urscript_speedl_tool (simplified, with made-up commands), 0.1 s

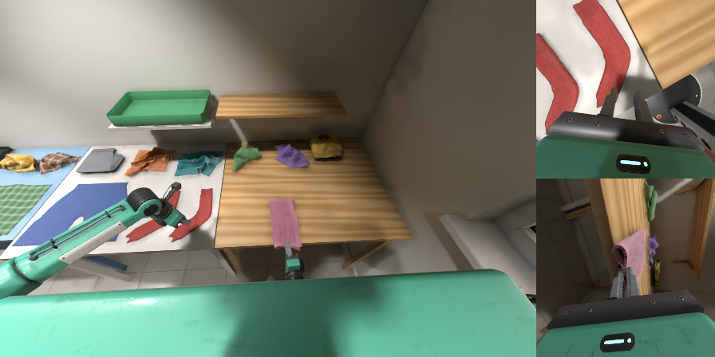R 82 778 247, -11 31 95, -3 -95 31, 5. L -337 669 317, 16 97 19, 79 -1 -61, 31. Base. Head -3 52. Camera 792, 0 78 62, 100 0 0

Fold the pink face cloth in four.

right: speedl(in_tool([0.000, 0.063, -0.010, 0.26, 0.01, 0.03]), a=5)
right: rq_move(249)
left: speedl(in_tool([0.000, 0.000, 0.000, 0.00, 0.00, 0.00]), a=5)
left: rq_move(184)
set_base([0.000, 0.000, 0.00])
set_head([0.00, 0.00])
